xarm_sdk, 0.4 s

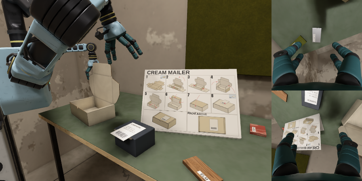R 391 -237 344, 38 0 -93, -39 91 -16, 112, tips 19 -66 131, 19 66 131, -19 66 131, -19 -66 131. L 461 361 175, 0 0 -100, -99 12 0, 78, tips 19 47 131, 19 -47 131, -19 -47 131, -19 47 131. Base. Camera 74 -805 374, 52 81 -26, 83 -55 -4
right.set_servo_cartesian([391.2, -237.0, 343.5, -170.2, 20.0, -153.3])
right.set_gripper_position(850)
right.move_thumb(18.6, -66.4, 131.1)
right.move_index(18.6, 66.3, 131.4)
right.move_middle(-18.6, 66.4, 131.2)
right.move_ring(-18.6, -66.4, 131.0)
left.set_servo_cartesian([461.5, 360.9, 175.1, 179.8, -0.1, -96.7])
left.set_gripper_position(593)
left.move_thumb(18.5, 47.2, 130.6)
left.move_index(18.6, -46.9, 131.2)
left.move_middle(-18.6, -46.7, 131.2)
left.move_ring(-18.6, 47.4, 131.3)
base.move(0.0, 0.0, 0.0)

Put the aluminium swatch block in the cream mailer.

right.set_servo_cartesian([392.6, -237.1, 342.9, -170.3, 19.9, -153.3])
right.move_thumb(18.6, -66.3, 130.9)
right.move_index(18.6, 66.2, 131.4)
right.move_middle(-18.6, 66.3, 131.3)
right.move_ring(-18.6, -66.4, 131.3)
left.set_servo_cartesian([462.6, 360.0, 134.1, 179.7, -0.1, -96.7])
left.move_thumb(18.5, 47.3, 130.9)
left.move_index(18.6, -46.7, 130.8)
left.move_ring(-18.6, 47.1, 130.8)
base.move(-0.2, 0.1, 0.0)
